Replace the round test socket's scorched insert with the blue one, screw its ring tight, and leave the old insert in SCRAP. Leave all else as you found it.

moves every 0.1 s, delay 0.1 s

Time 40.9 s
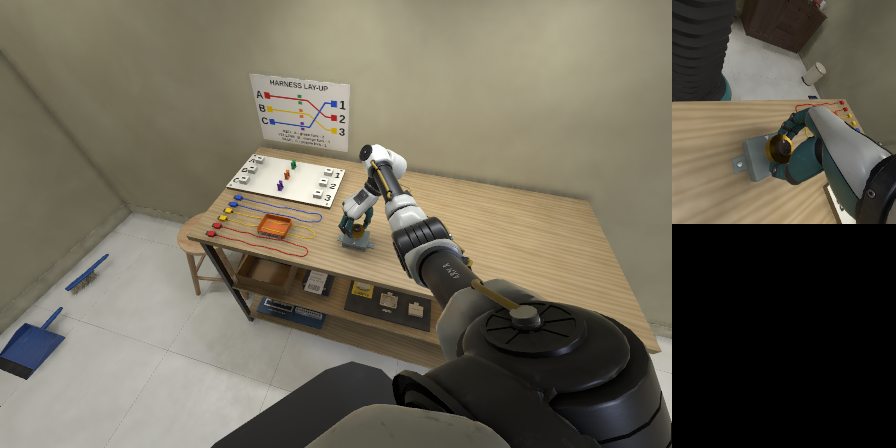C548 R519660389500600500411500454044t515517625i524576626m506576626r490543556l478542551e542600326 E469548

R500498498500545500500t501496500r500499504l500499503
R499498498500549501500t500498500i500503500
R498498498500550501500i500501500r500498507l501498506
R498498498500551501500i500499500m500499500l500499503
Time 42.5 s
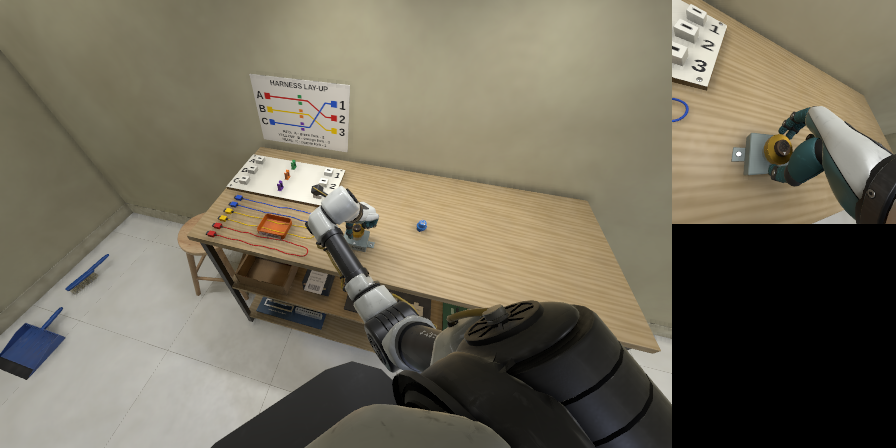C548 R519660389499600500573500569051t515514625i524580626m506579626r490540566l479539560e530625296 E469548

R499499499499557499500
R499497499499554499500t500505500i500495500m500494500
R499497498499545499500
R500497498499532500500t500505500i500494500m500494500
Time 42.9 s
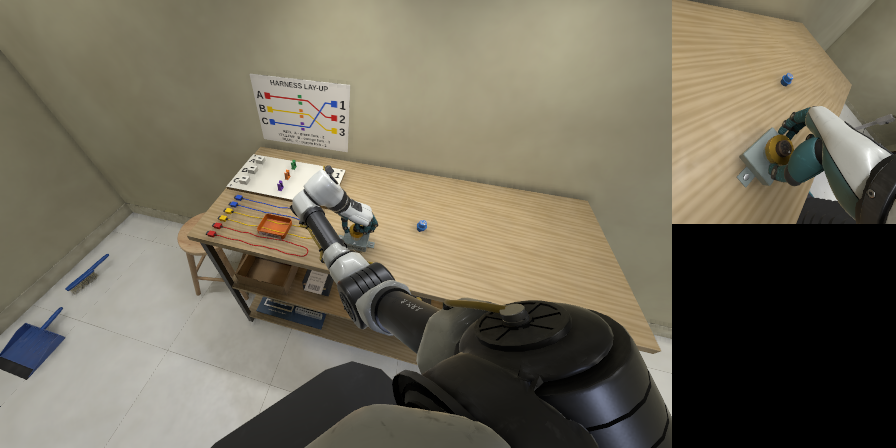C548 R519660389500600500600500500046t515516625i524577626m506576626r490540566l479539560e517614310 E469548

R501498498500517500500t501501500i500499500m500498499
R500498498500503500500t502514498i499494499m500493498r500500499l500500499
R500498498500487500500t503526494i499488498m500488496r500500497l500500497
R500498499500472500500t504533491i498485497m500485495l501500497
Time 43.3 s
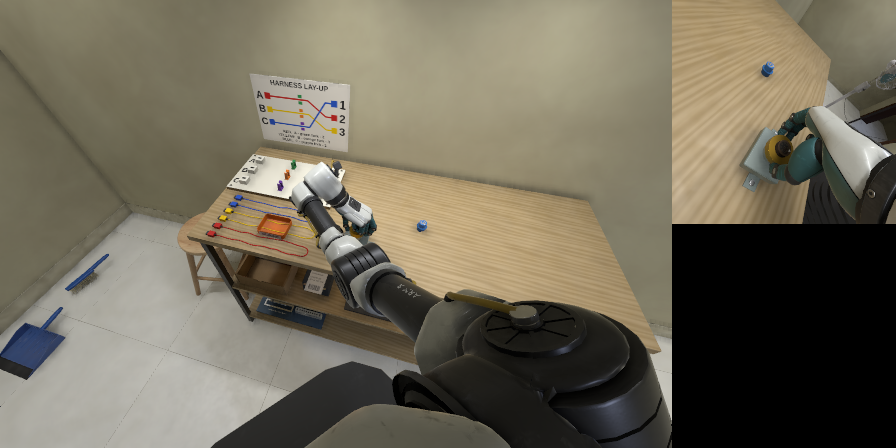C548 R519660389500600500598500481042t515517625i524574626m506574626r490540565l479539559e514607316 E469548

R500498499500458500500t503530492r500500497
R500497499501448500500i498485496m500485495r500500497l501501497
R500497499501444500500t502528493i499485497
R500497499501443500500t501526493i499486497m500487496r500500497l500500498
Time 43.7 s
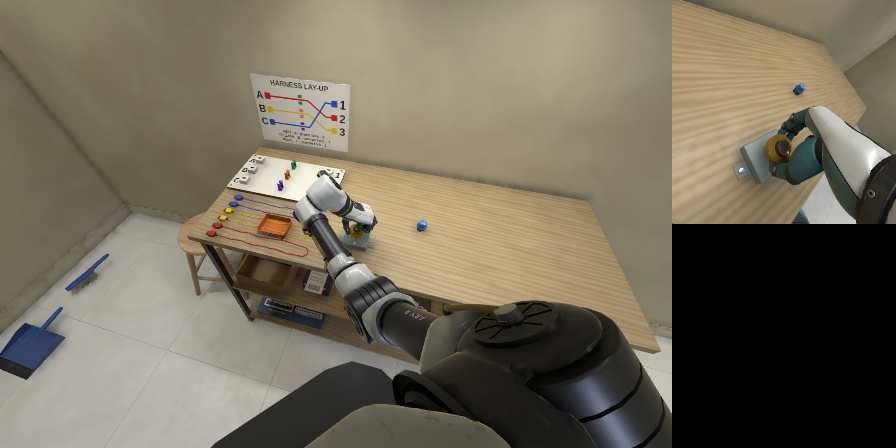C548 R519660389499600500592501539040t516518624i524574625m506573625r490540561l479539555e520618305 E469548

R499497499501443499500t501524494i499488497m500488496r500500497l500500498
R499497498501444500500t501522495i498489498m500489497l500500498
R499497498500444500500t500521495i498490498m500490497r500501498l500501498
R499496498500444500500t500520496
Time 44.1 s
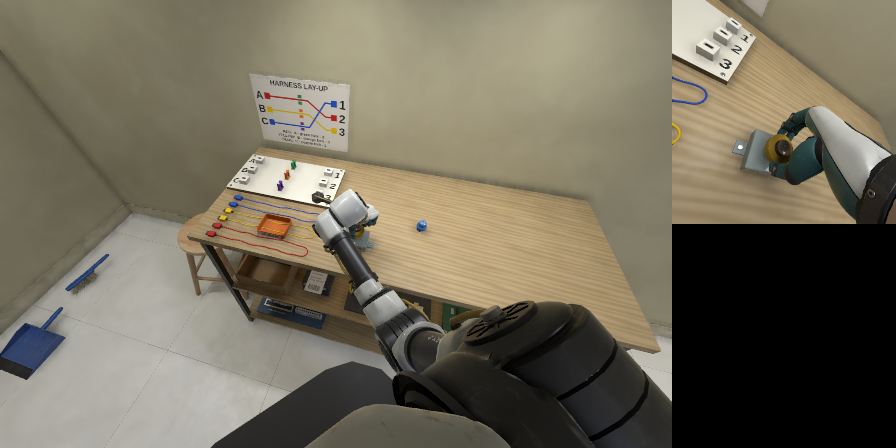C548 R519660389500600500538500592041t516518624i524575626m506573626r491540558l479540553e535627293 E469548

R499496498500443500500t500519496i499489498r499501499l500501499
R499496498500443501500t500520496r499501499l500501499
R499496498500444501500i499488498m499488497
R499496498500445501500
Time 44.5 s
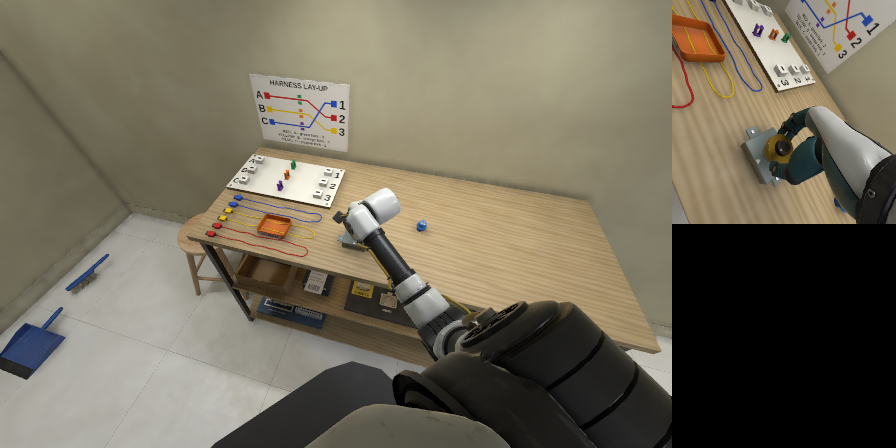C548 R518660389501600500462501592041t515519624i524575626m506574626r490542557l478541551e555625293 E469548

R499496498500447501500r500501499
R500496498499448501500
R500496498499449501500
R500496498499449501500t501518496i499489498m501489496
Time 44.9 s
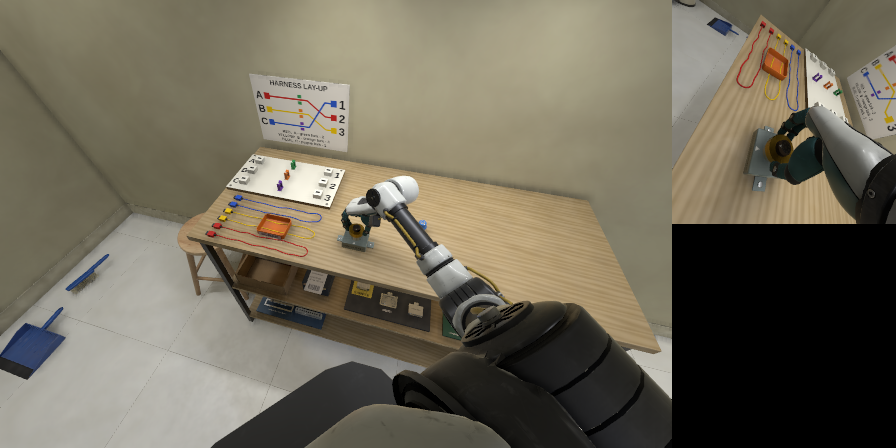C548 R518660389501600501410501543041t515519624i524575626m505574626r490542556l478541551e565616303 E469548

R500496498499449501500
R501496498499450500500i499490498r500501500
R500496498499454500500m500489497
R500497498499461500500t502520496i498489498m500488497
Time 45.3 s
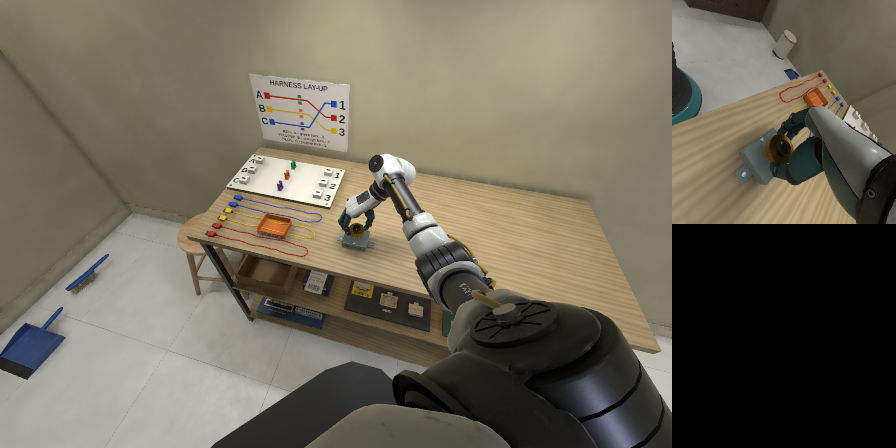C548 R518660389500600501403500476041t514519624i525574626m506574626r490543556l478541551e554608318 E469548

R500497498500471500500t503521495
R500497498500485500500t503522495
hold
hold
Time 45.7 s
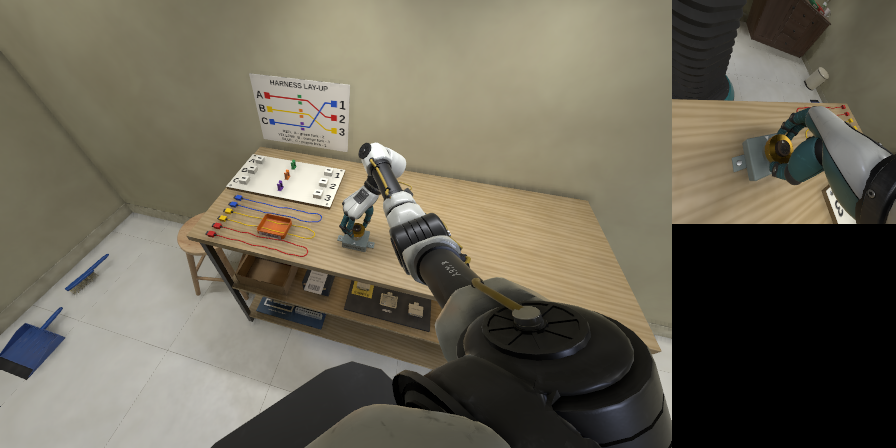C548 R519660389499600500416499445041t515518624i524574626m506574626r490543556l478541551e541598327 E469548

hold
R500496498
R500495498
hold
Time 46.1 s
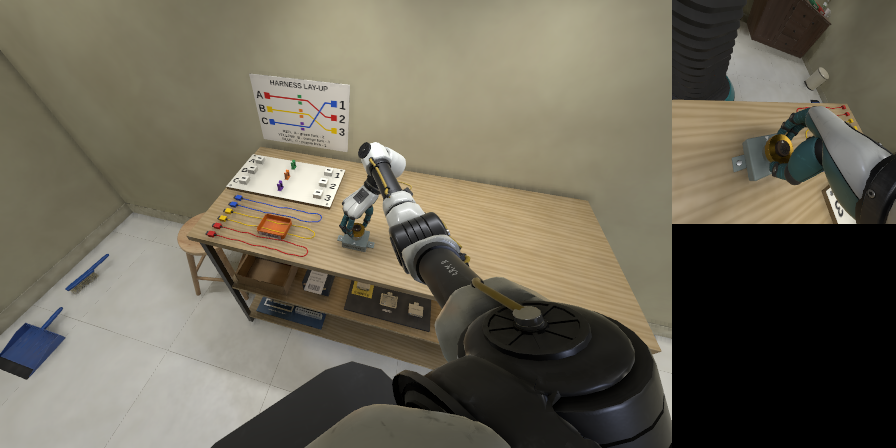C548 R518659389500600500416499445041t515518624i524574626m506574626r490543556l478541551e541598328 E469548

hold
hold
R499492498500502500500
R499486498500504500500
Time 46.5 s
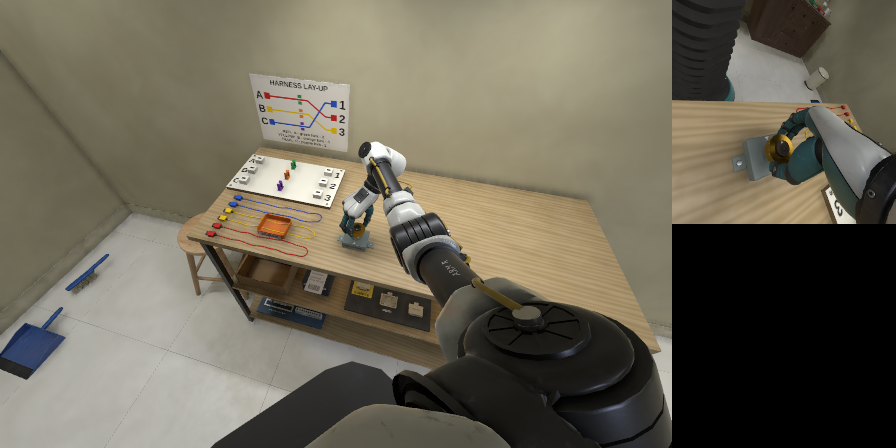C548 R519659389500600500416500446041t515518624i524574626m506574626r490543556l478541551e541598328 E469548

R500482498501506500500
R502482497500507500500
R509482497500510500500
R519484496500513500500
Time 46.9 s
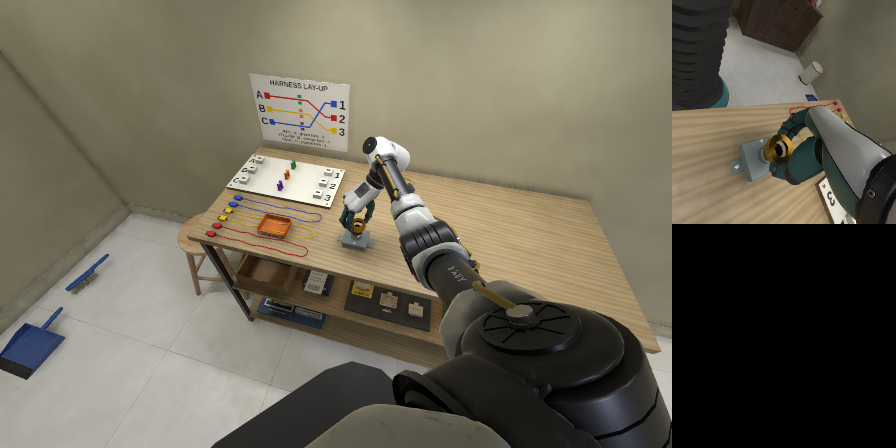C548 R519653389500600500412500453041t515518624i524574626m506574626r490543556l478541551e546601325 E469548

R535494494500515500500t501521496
R547504493500515500500
R554511493500515500500
R552515493500514501500
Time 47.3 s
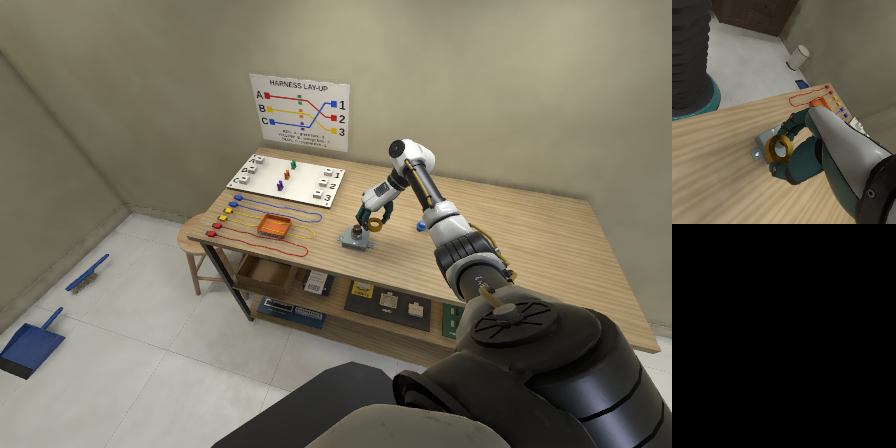C548 R534652387500600500404500472041t515518625i524574626m506573626r490543556l478541551e562603320 E469548

R541526494500512501500
R528537496500508500500
R513538498500504500500
R505532499t502520496i499490498m499490497
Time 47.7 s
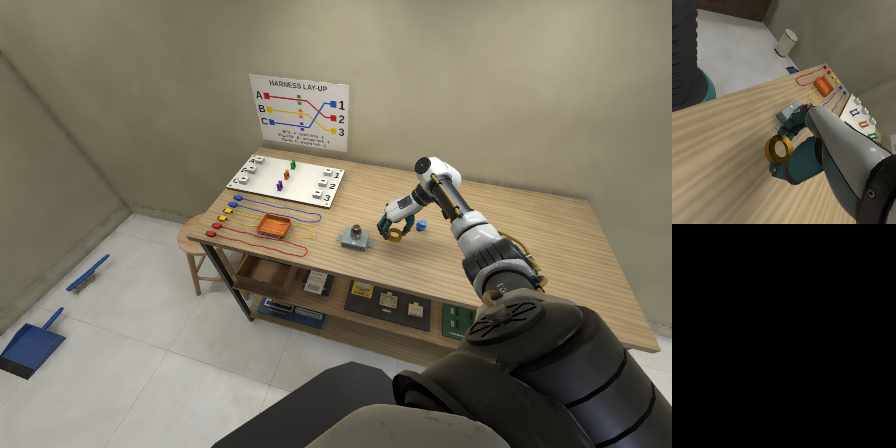C548 R548664386500600499401499486041t515518625i524574626m506573626r490543556l478541551e573601315 E469548

R500521499
R499512498t501515498i499492499m500492498
R499504498t500505499i499497499m501497499
Rt500499500i500501500m501501500
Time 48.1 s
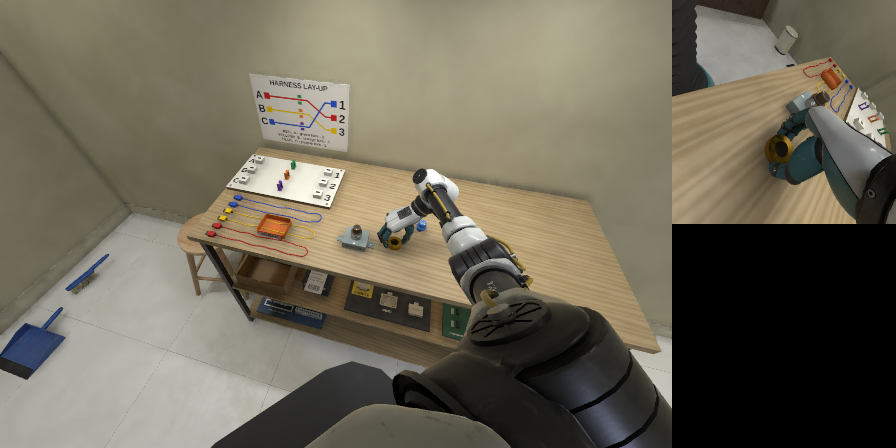C548 R549673386499600499401499487041t515518625i524574626m506573626r490543556l478541551e568603316 E469548

Rt500497500i500503500m500503500
Rt500496500i500505500m500505500
Rt500495500i500506500m500507500r500498503l500500503
Rt500498500i500504500m500505500r500499503l500499503
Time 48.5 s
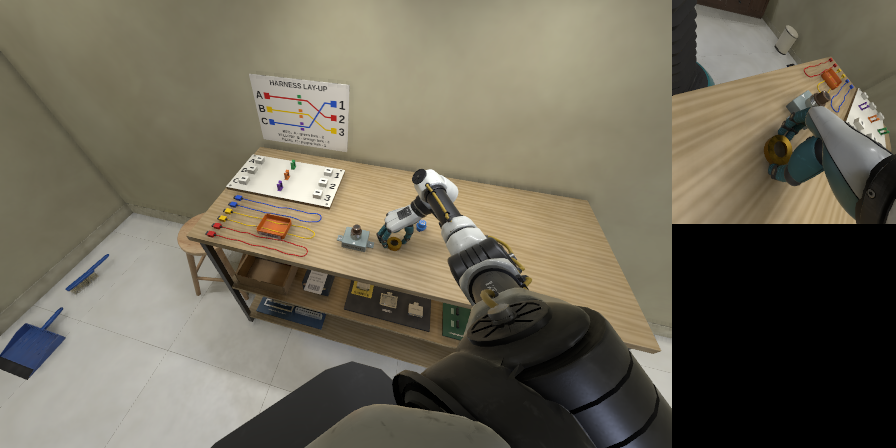C548 R549673386499600500401499487049t515514625i524578626m506577626r490543556l478541551e568603316 E469548

Rm500502500r500498507l501498506
Rt500501500r500500504
Ri499499500r500500504l500500503
Rt500501500r500500502l500500502
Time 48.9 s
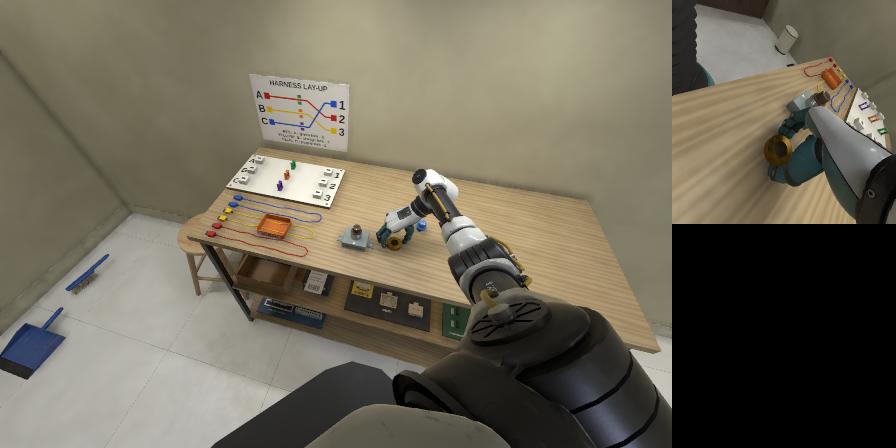C548 R549673386500600500401500487053t515513625i524581626m506581626r490541563l479539557e568603316 E469548

Rr500500502l500500502
hold
Rr500499501
R500494498t500499500i500501500r500499501
R500488498
R500480498
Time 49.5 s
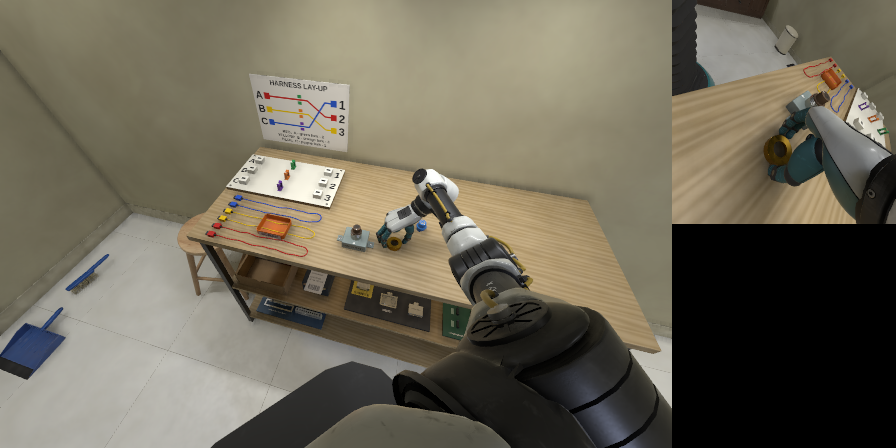C548 R549672386500600500401500487053t515513625i523580626m506581626r490540565l479539559e568603316 E469548

R499474498
R499472498
R499473498
R499480498
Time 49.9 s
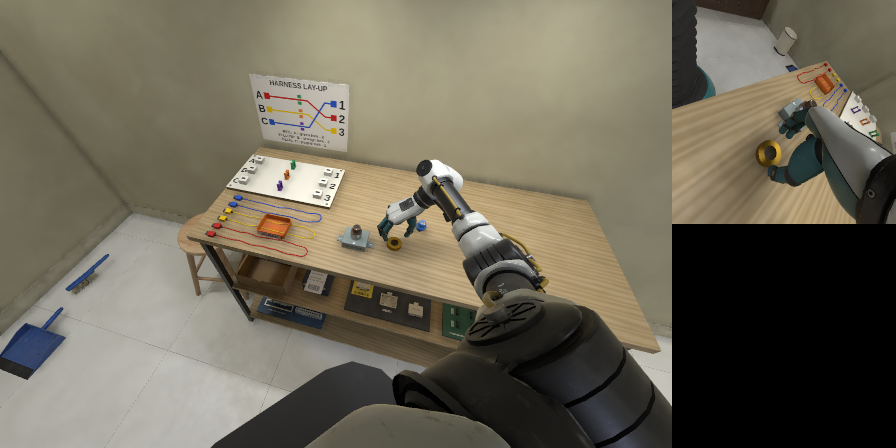C548 R549663386500600500401500487054t515512625i523581626m506581626r490540566l479539559e574602314 E469548

R499489499
hold
R499498499
hold
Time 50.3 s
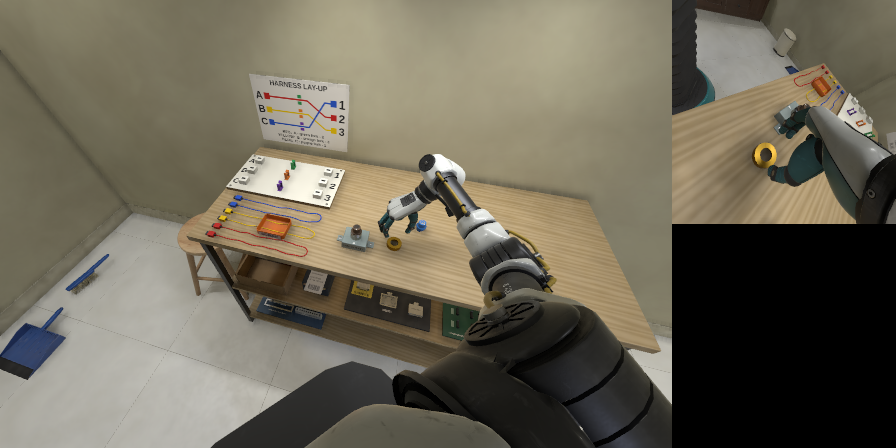C548 R549659386500600500401500487054t515512625i523581626m506581626r490540566l479539559e577600314 E469548

Rm500501499
Rt500497500i500504500m499496498
Rt500490501i497512501m499479488
Rt500482500i495518500m499466469
Rt500480499i494517499m500469460
Rt500485497i494513497m501484463
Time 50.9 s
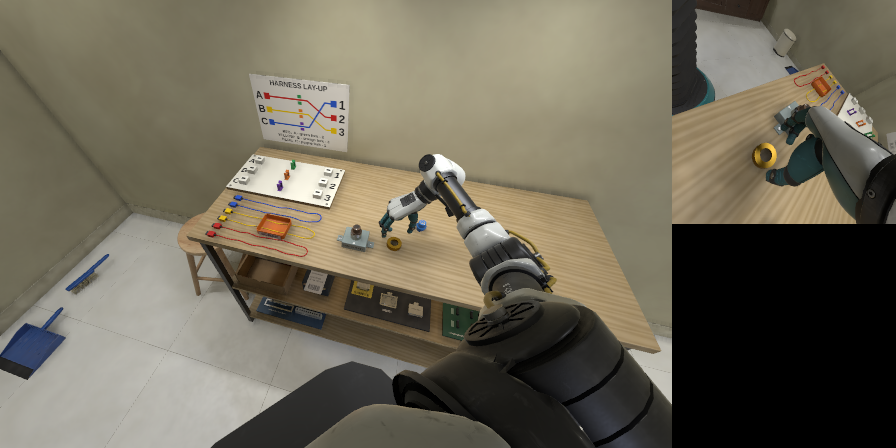C548 R549659386500600500401500487059t515502625i521593626m505559612r490540566l479539559e577600314 E469548

Rt500492498
hold
Rm500500497
hold
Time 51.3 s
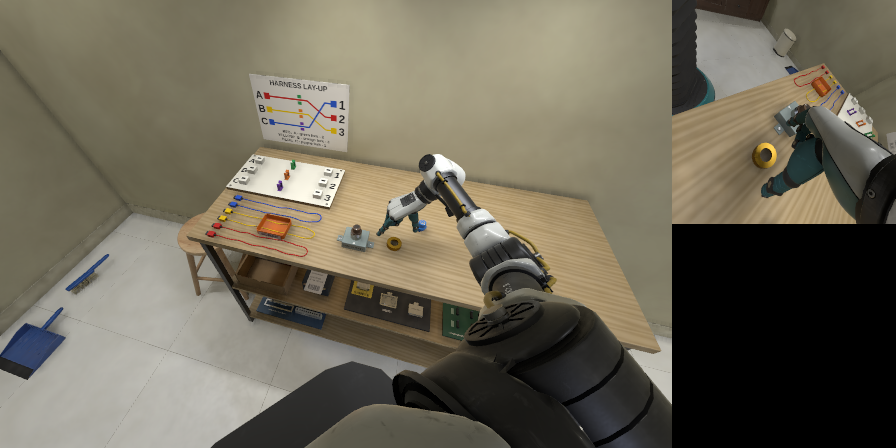C548 R549659386500600500401500487071t515488623i515604624m506543575r490540566l479539559e577600314 E469548

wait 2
R494493499506503500500t500507501i500496501
R487487499511506500500t500517501i500488501
R481483497515507501500t500516501i500488501
R478481497517508501500t500514500i500492499
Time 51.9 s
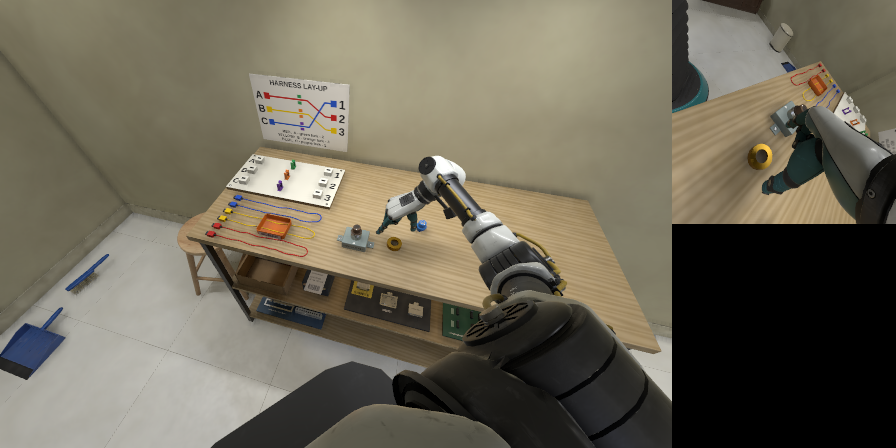C548 R547657386500600507400501490061t515495624i515598626m506543574r490540566l479539559e582600310 E469548

R477482497517508501500t500514500i500491499
R477484497517508501500t500513500i500489500
R477488498517508500500t500506500i500487500
R476491498518508499500t500503500i500495500
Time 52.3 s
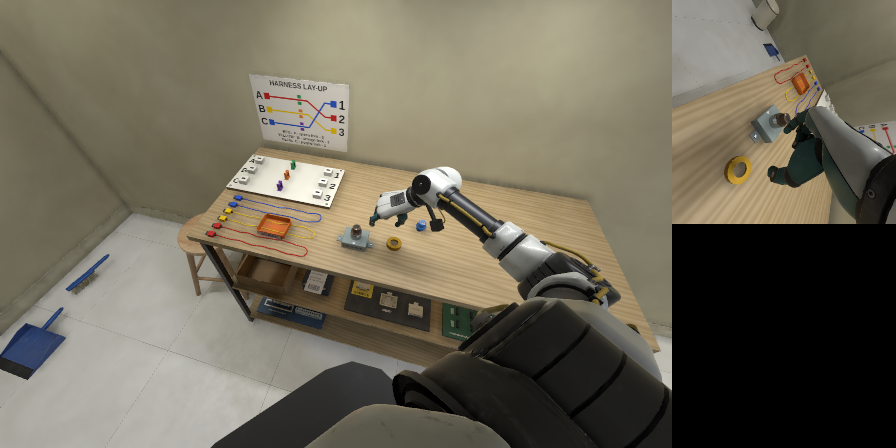C548 R538651387501596530400501502035t515514624i515584625m506543574r490540566l479539559e593596302 E469548

R475494498518507499500t500502500i500495500
R476496499518507499500
R476499499518508498500t500501500
R476502500518509497500t501507499i501491499m500500498r500500499l500500499
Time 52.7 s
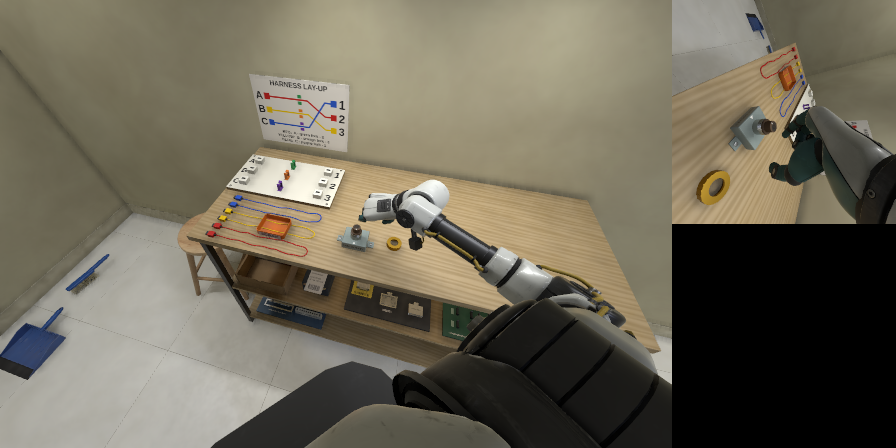C548 R530648387506586551401500512028t515517624i515576625m506543574r490540566l479539559e592603294 E469548

R476506500518509496500t500502500i500496500m500501500r500500501l501500500
R477510500517508496500t500500501i500501500
R482517499513506496500t500497501r500500501l500500501
R488522500509504497500m500500501
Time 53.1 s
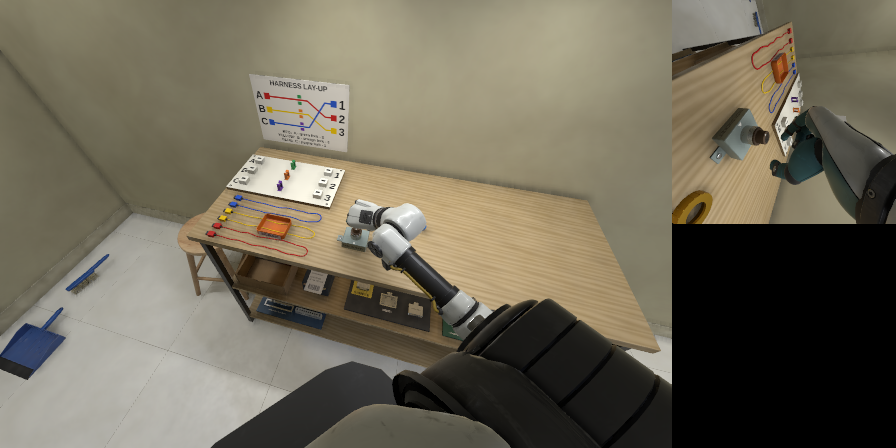C548 R521650388517571568403499524023t515520624i515572625m506544573r490540566l479539559e574622282 E469548

R494521500505503498500
R497515500
R499507500
R499502499
